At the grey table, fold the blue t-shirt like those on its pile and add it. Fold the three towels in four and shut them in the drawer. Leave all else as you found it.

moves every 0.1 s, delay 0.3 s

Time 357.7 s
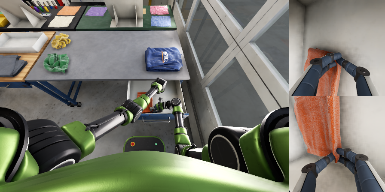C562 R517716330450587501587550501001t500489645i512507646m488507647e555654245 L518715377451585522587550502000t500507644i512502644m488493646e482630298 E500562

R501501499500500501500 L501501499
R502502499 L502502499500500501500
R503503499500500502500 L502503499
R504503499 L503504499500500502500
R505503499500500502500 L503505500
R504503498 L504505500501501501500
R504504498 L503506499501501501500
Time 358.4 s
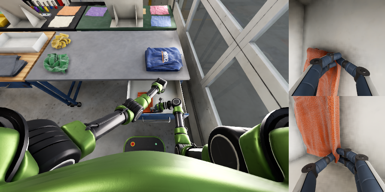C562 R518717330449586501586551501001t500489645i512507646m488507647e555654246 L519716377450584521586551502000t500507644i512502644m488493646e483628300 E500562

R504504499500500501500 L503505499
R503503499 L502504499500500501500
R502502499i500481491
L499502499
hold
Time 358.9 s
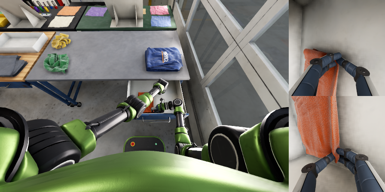C562 R520718330447585502585553501001t500489645i512507646m488507647e555654247 L521718377449583522585552502000t500506644i512502644m488493646e487624303 E500562

R499500499 L499499499
L498500499
L498500499
hold
hold
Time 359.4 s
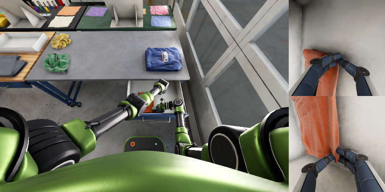C562 R521718330447585501585553501001t500489645i512506646m488507646e555654247 L521718377448583522585553502000t500506644i512502644m488493646e488623303 E500562

hold
Rt500523487i500482491m500481490 Lt500479487i500511493m500518491
R499500498t500515492i500490495m500490494 L498500499t500488493i500503497m500510495
R500499498t500501498i500503499m500503498 L499499499t500503499i500489501m500498499
Rt500494501i500510501m500510500 Lt500512501i500482502m500491501
R500498499t500493501i500511501m500510500 L500498499t500513502i500483503m500490502
R501498499t500493502i500510501m500509501 L500497498t500513503i500484503m500490502
R503494499i500508501 L502493497t500505501i500489502m500493501
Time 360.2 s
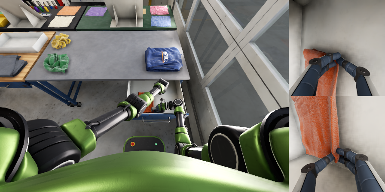C562 R521718330447585501585553501004t500488644i512508645m488509646e555654247 L521718377448583522585553502000t500507643i512498644m488492645e487623303 E500562

R505491499t500497501i500502500 L504491496i500492501m500495500
R506488499t500501500i500499500m500501501 L505488496t500499500i500497500
R507487499m500499500 L506487496i500502500m500502500
R507487499t500504498m500498499 L506487495i500504500m500504500
R507487499t500508497i500496498m500495498 L507487495
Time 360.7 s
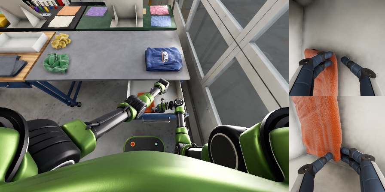C562 R522716329447585501585553501022t500480646i512519647m488519647e555654246 L522716376448583522585553502023t500520646i512479647m488480647e487625301 E500562

R507487499t500501500i500499500m500499500 L507487495
R506487499t500498501 L507487496
R504491499 L504491497
R502495500
hold
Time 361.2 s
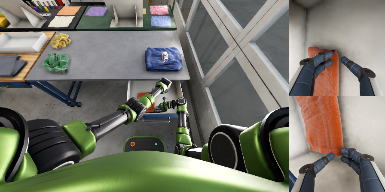C562 R525710329447585501585553501014t500485645i512516646m488516646e554654245 L525711375448583522585553502019t500519646i512482647m488483647e487627298 E500562

hold
hold
hold
hold
hold
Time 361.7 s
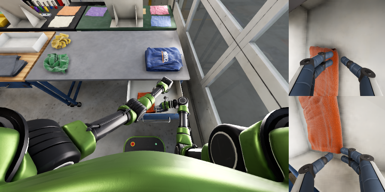C562 R526709329447585501585553501018t500482646i512517647m488517647e554654245 L526709374448583522585553502019t500519646i512482647m488483647e487627298 E500562

R498499499
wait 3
R501491500501500499500t500496500i500504500m500504500 L497490499500500497500t500503500i500497500m500496500
R503481502501500497500t500494500i500506500m500506500 L495480499500500494500t500506500i500495500m500494500
R506466503501501495500 L491466497500500490500
R508456504502501493500 L487455496500500487500
R509450505502501493500 L484449495500499486500
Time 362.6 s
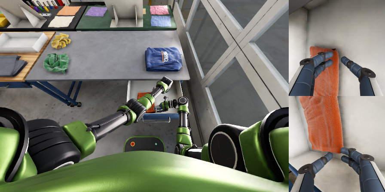C562 R526706329448585502585552501023t500479646i512520647m488520647e554654245 L525707374451584522586550502023t500521646i512480647m488481647e484630296 E500562

R509450505502501493500 L479448495500498486500
R509455505501501494500 L471454495500496487500
R509462504501501495500 L462461496499494488500
R509469503501501496500 L454469496498493489500
R509473502501500497500 L451473495498492490500
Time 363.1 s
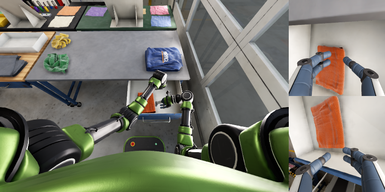C562 R531687332457590505590543501030t500476646i512523647m488523647e554654245 L519687373468592522595532504030t500524646i512477647m488477647e472640289 E500562

R508476502501500497500 L449476495498491490500
R508476502 L449476495498490491500
R508477503501500498500 L449476495497491491500
R508477503501500498500 L449477495497491491500
R508477503501501498500 L448477495497491491500
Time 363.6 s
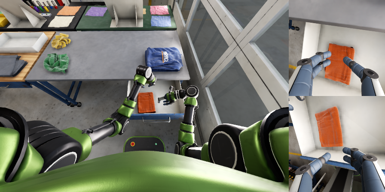C562 R535676333461592506592539501030t500476646i512523647m488523647e555654249 L500675371481597517598517514030t500524646i512477647m488477647e460646284 E500562

R509477502501501497500 L448477495498491491500
R509477502 L449477495498491491500
R508477502501500498500 L450478494498491491500
R507480502501500498500 L458481495498492493500
R505485501 L467485496498494494500
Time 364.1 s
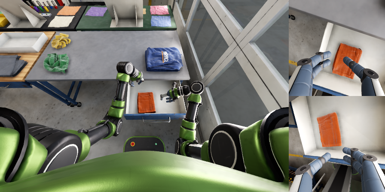C562 R539666335464593508593536500030t500476646i512523647m488523647e556654253 L478666369493599512596504527030t500524646i512477647m488477647e451648281 E500562

R503491500 L480491498
hold
L497498499
hold
L500499499
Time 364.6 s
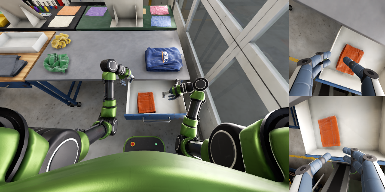C562 R541660336466594509594534501030t500476646i512523647m488523647e557654257 L466660368500600509594497534030t500524646i512477647m488477647e446648281 E500562

hold
R500498499 L500497499
R500493499e500493501 L500492499e500493500
R500485499e500485501 L500485499e500485500
R500476499e500477502 L500476499e500477501
R500469499e501474503 L500469499e500473503
R500468499e501473504 L500468499e500472503
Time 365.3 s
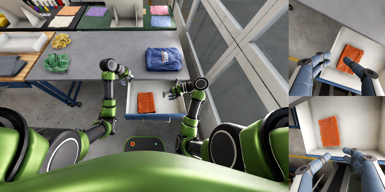C562 R541660336466594509594534501030t500476646i512523647m488523647e557654257 L466660368500600509594497534030t500524646i512477647m488477647e446648282 E500562

R500470499e501473503 L500470499e500473502
R500473499e500474501 L500473499e500474501
R500474499e500474501 L500474499e500474500
R500474499e500474501 L500474499e500474500
R499473499e500474501 L500473499e500474500
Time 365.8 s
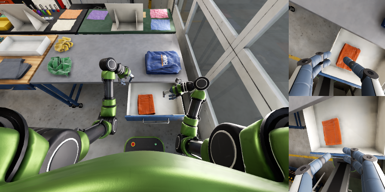C562 R541658336466594509594534501030t500476646i512523647m488523647e558654257 L466658368500600509594497534030t500524646i512477647m488477647e446647282 E500562

R499474499e500474501 L499474499e500474500
R499474499e500474501 L499474499e500474500
R500477499e500474499 L499476499e500474499
R500482499e499476497 L500482499e500476497
hold
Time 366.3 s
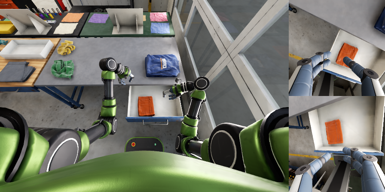C562 R541658336466594509594534501030t500476646i512523647m488523647e558654258 L466658368500600509594497534030t500524646i512477647m488477647e446647282 E500562

L500496499
hold
hold
B500501500
B502506502
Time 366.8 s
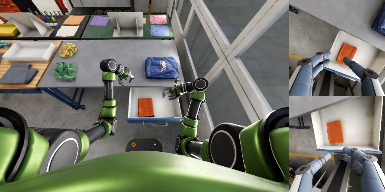C562 R541661336466594509594534501030t500476646i512523647m488523647e557654257 L466660368500600509594497534030t500524646i512477647m488477647e446648282 E500562

B505514505
B508525508
B510535511
B513544514
B515550517
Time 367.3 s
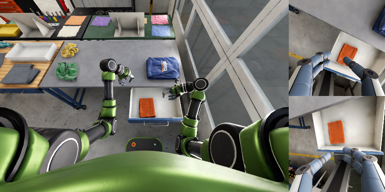C562 R540660336465593509594535501030t500476646i512523647m488523647e555654257 L464660368499600509594497534030t500524646i512477647m488477647e444648282 E500562

B517556518
B518560519
B519564521
B519565522
B519565521
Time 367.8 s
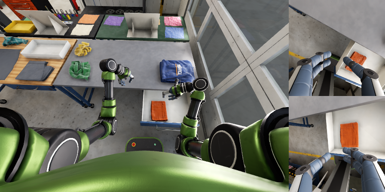C562 R541660336466593509594534501030t500476646i512523647m488523647e557654257 L465660368500600509594497534030t500524646i512477647m488477647e446648282 E500562

B518563520
B518561520
B517556519
B515549516
B512541514
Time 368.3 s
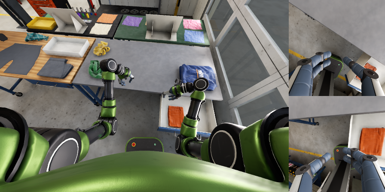C562 R541660335466594509594534501030t500476646i512523647m488523647e558654256 L466660367500600509594497534030t500524646i512477647m488477647e447648281 E500562

R503499498 B510533511
B507524508
B504514504
B503505502
B506502503
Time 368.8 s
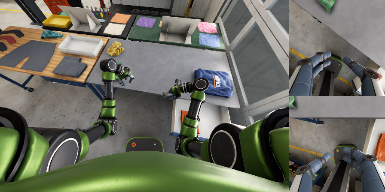C562 R542660335466594509594534501030t500476646i512523647m488523647e559654256 L466660367500600509594497534030t500524646i512477647m488477647e448648281 E500562

B513503507
B521505512
B529507517
B536510521
B543512524
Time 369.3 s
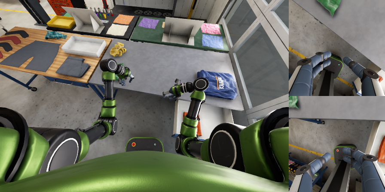C562 R540660337465593509594535501030t500476646i512523647m488523647e556654259 L465660369500600509594497534030t500524646i512477647m488477647e445648284 E500562

B548513526
B551513529
B554514531
B557515532
B558515533
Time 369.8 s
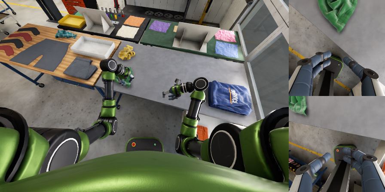C562 R541660336466594509594534501030t500476646i512523647m488523647e557654257 L465660368500600509594497534030t500524646i512477647m488477647e446648282 E500562

B557515533
B556515532
B553515530
B549513528
B545512525
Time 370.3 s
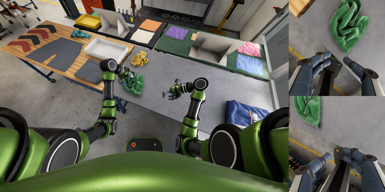C562 R541660335466594509594534501030t500476646i512523647m488523647e557654256 L465660367500600509594497534030t500524646i512477647m488477647e446648281 E500562

B539510522
B532508519
B525506515
B518504510
B509502505
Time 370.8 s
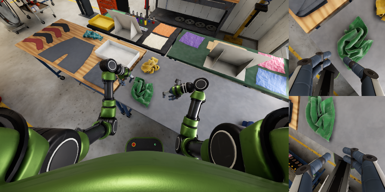C562 R541660335466594509594534501030t500476646i512523647m488523647e558654255 L466660367500600509594497534030t500524646i512477647m488477647e446648280 E500562

hold
hold
hold
hold
hold
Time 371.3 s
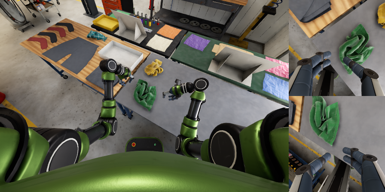C562 R541660335466594509594534501030t500476646i512523647m488523647e557654256 L466660367500600509594497534030t500524646i512477647m488477647e446648281 E500562

R498503509500499498500 L505504496499503500500
R496506516500498497500 L513508489499507500500
R494511528500497495500 L523513481498512500500
R492515538501497493500 L531518476498516501500
R491518546501496491500 L535521473497518501500
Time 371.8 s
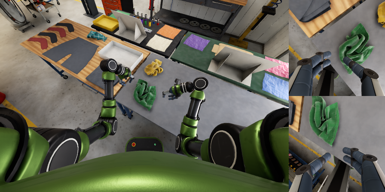C562 R541661338467594508594533502030t500476646i512523647m488523647e558654258 L467661366500600508595497532030t500524646i512477647m488477647e447648281 E500562

R491519549501496491500 L537523472497519501500
R491519549501496491500 L537523472496519500500
R490519548501496491500 L537523471496519500500
R489520546501495491500 L537523471497519501500
R488522544501495491500 L537525471497519501500
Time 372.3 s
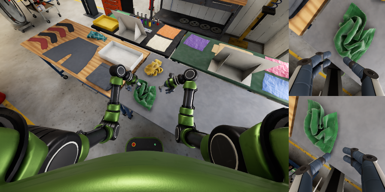C562 R537669357478597507597522507030t500476646i512523647m488523647e558650274 L481670356500600504600499507030t500524646i512477647m488477647e450650275 E500562

R487527539500494492500 L535529474498517501500
R485533533499493493500 L534533476499515502500
R482538527498492493500 L532536477501513502500
R481541523498492494500 L531538478501512502500
R480542521498492494500 L530539478501512502500
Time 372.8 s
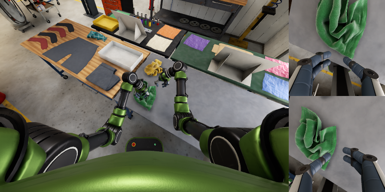C562 R532680375489599505598510515030t500476646i512523647m488523647e555644290 L497682345499600500598501481030t500524646i512477647m488477647e453651270 E500562

R481541520498492494500 L529538480501511503500
R484535517499493495500 L526532482502510502500
R487527512499495496500 L520525486502508502500
R492516507 L512515491
hold
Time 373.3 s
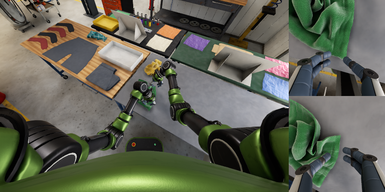C562 R525697384498600500596502526030t500476646i512523647m488523647e550636303 L510698337495600503593506465030t500524646i512477647m488477647e455652266 E500562

hold
hold
hold
hold
hold
hold
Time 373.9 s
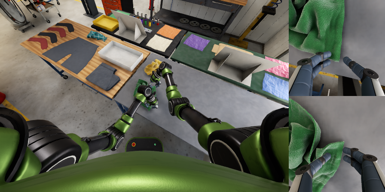C562 R523702386500600500596500528030t500476646i512523647m488523647e549634306 L513702335494600504592507461030t500524646i512477647m488477647e456652265 E500562

hold
R500502498 L500502499
R500505497500501500500 L500505499
R499509496500502500500 L500509499500501500500
R499512496500503500500 L499512500
R498514495500503500500 L499515500
R498515495500504500500 L499515500500501500500
R498513496 L500513500
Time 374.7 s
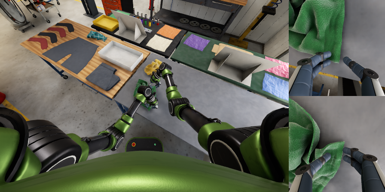C562 R523704386500600500596500527030t500476646i512523647m488523647e549634305 L513704335494600504591507460030t500524646i512477647m488477647e456652265 E500562

R499510497501503500500 L500510500
hold
hold
R500499499500500500500
hold
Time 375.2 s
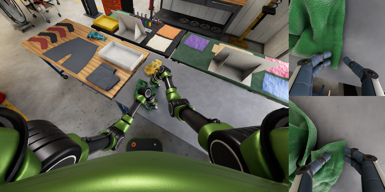C562 R522710384500600500597500522030t500476646i512523647m488523647e549635304 L513710335494600504591507459030t500524646i512477647m488477647e456652266 E500562

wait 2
R499500499 L500500499
R499501499 L500501499
R499502499 L500502499
R500503499 L499503499
R500503499 L499503500
R500504499 L499504500
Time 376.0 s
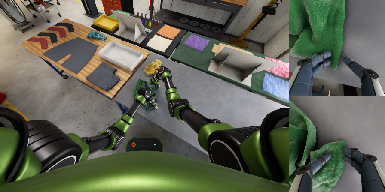C562 R522710385500600500597500522030t500476646i512523647m488523647e549635305 L513710335494600504591507459030t500524646i512477647m488477647e456652266 E500562

hold
hold
Rt500499500 L500502499
Li500499499
Lm500499500
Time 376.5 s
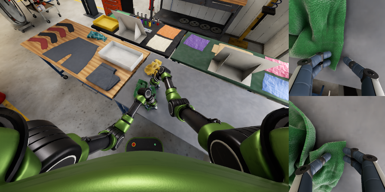C562 R522711385500600500597500522029t500476645i512523646m488523646e549635306 L513711336494600504591507459030t500524646i512478647m488477646e456652266 E500562

hold
Rt500503500i500497500m500497500 Lt500495500i500504500m500503500
R499502498t500504500i500496500m500496500 L498502500
R497502498 L497502500t500495500
R496502498t500504500i500496500m500496500 L496501500t500494500i500504500m500504501
R496502497t500504500i500496500m500496500 L496501500t500495500i500504500
R496502497t500504501 L496501501t500495500i500504500m500503501
R496502497t500504501i500496501m500496501 L496502501t500494500i500504501m500504501
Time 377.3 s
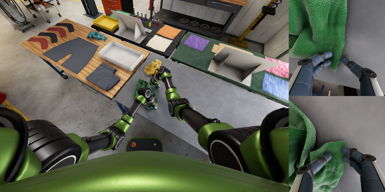C562 R522711385500600500597500522022t500480645i512519646m488519646e549635305 L512711336494600504591507459022t500519646i512481646m488479646e456652266 E500562

R496503497t500504501 L496502501t500494500i500504501m500504501
R496503497t500505500i500496500m500496500 L496502501t500494500i500505500m500503501
R495503497t500505500i500495500m500495500 L496502501t500494500i500506500m500504501
Rt500505500i500495500m500495500 L496502501t500494500i500506500m500504501
R497502498t500505500i500495500m500495500 L497502500t500494500i500506500m500503501
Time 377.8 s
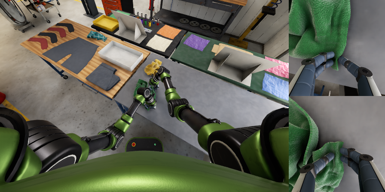C562 R520711385500600500597500522012t500486646i512515647m488515647e548635305 L511711337494600504591507459008t500511646i512487647m488486646e456652267 E500562

Rt500505500i500495500m500495500 Lt500495499i500507499m500504501
R499503498t500506500i500494500m500494500 Lt500497499i500505499m500504501
Rt500501499 Li500503498m500505500
Rt500506497i500494498m500495498 Lt500490496i500507497m500504498
Rt500517492i500486494m500486494 Lt500480491i500515494m500510495
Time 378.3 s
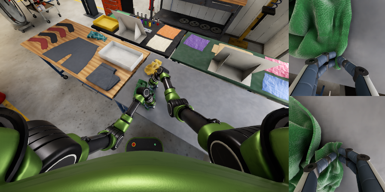C562 R519711385500600500597500522003t500491646i512511647m488511647e548635305 L510711337494600504591507459001t500509647i512490648m488491647e455652267 E500562

R499503498t500525486i500480490m500480490 Lt500473484i500522490m500516491
Rt500528484i500478489m500478489 Lt500472482i500524488m500519490
hold
Rt500526485 Lm500518491
Lt500474484
hold
